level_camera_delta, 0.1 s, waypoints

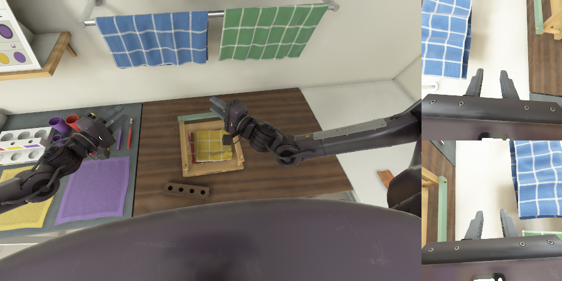R 12 454 403, -68 12 72, -3 -99 14, 30. L -298 452 362, 47 13 87, -1 99 -14, 30. Base. Head -8 60. Camera 1495, 0 87 50, 100 0 0

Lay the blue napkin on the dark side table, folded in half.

R505490525528495497500 L485485520526500506500 B500500500 E500499
